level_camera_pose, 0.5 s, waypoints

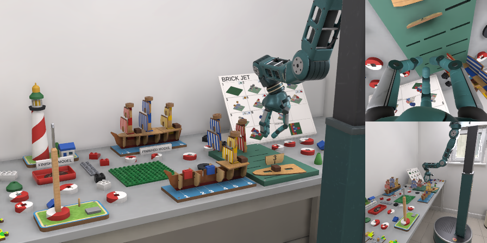R 313 475 1675, -16 98 10, -92 -18 34, 18, tips 0 -17 153, 15 9 152, -15 8 152. Base. Camera 1342, 0 25 97, 100 -1 0
R578619669484598510408482534018t500500500i500500500m500500500 B500500500

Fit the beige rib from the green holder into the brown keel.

R581629649500600500400500504018
